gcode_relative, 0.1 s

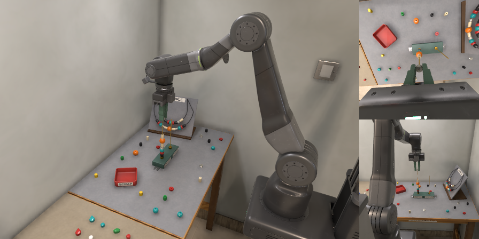R 593 -101 244, 0 0 -100, 0 -100 0, 16. Base. Camera 162 775 748, 33 -82 -47, -91 -40 5

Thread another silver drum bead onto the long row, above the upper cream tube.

G91 G1 X0.2 Y0.0 Z-8.8 A0.0 B0.0 C0.0 S12.1
